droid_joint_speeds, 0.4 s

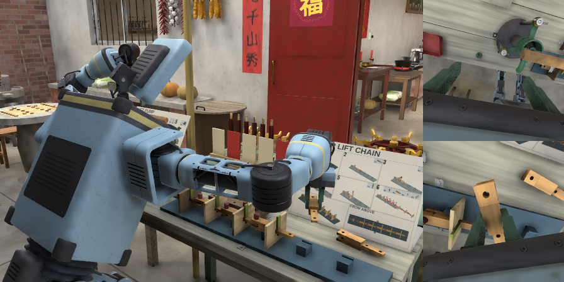R joints 129 89 -90 99 92 -96 -18, 419 -558 119, 0 1 -100, 47 -88 -1, 27. L joints 161 54 -85 109 -54 115 -116, 389 270 368, 0 0 -100, 0 -100 0, 110. Torso joints 322. Base. Camera -585 -997 648, 73 62 -29, 64 -76 -2

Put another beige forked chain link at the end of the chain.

[-0.10, 0.10, 0.07, -0.02, -0.02, 0.03, -1.35, 0.99, 0.00, 0.00, 0.00, 0.00, 0.00, 0.00, 0.00, 0.00, -0.001, 0.000, 0.000, 0.000]
